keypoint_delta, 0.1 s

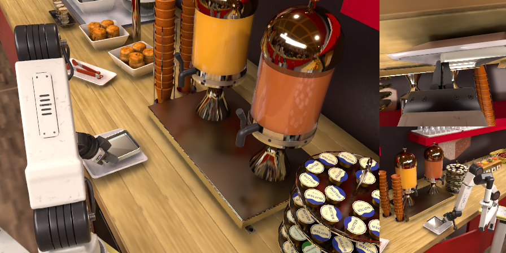R -184 792 823, 55 74 38, -57 0 82, 2. Camera 785, 3 62 78, 100 -5 0

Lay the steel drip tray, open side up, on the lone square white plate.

R503492501490507499495507491
